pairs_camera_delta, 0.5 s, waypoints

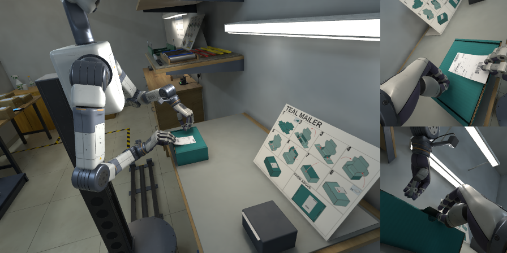R -87 64 1063, 97 11 23, 20 -88 -42, 4, tips 15 32 124, 21 52 125, 4 51 125, -13 51 122, -27 52 109. L -26 10 1143, 5 93 37, -90 -12 42, 0, tips 14 -44 123, 21 -50 125, 4 -48 124, -12 -51 121, -27 -53 110. Base. Camera 1540, -11 -89 -45

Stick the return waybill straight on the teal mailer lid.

R: position x=+7 y=-12 z=-4 rotation rx=-0.9 ry=-1.1 rz=+1.2 grip=-4 thumb thumb_x=+2 thumb_y=+22 thumb_z=-7 index index_x=-1 index_y=-9 index_z=-4 middle middle_x=+1 middle_y=-6 middle_z=-3 ring ring_x=+0 ring_y=-3 ring_z=+0 little little_x=+0 little_y=-3 little_z=+0 | L: position x=-6 y=+16 z=+15 rotation rx=+0.0 ry=+0.2 rz=+0.2 thumb thumb_x=+1 thumb_y=+0 thumb_z=+0 index index_x=+0 index_y=+1 index_z=+0 middle middle_x=+0 middle_y=-2 middle_z=+1 ring ring_x=+0 ring_y=-1 ring_z=+0 little little_x=+0 little_y=+0 little_z=+0 | base forward=+0 left=+0 turn_left=+0.0
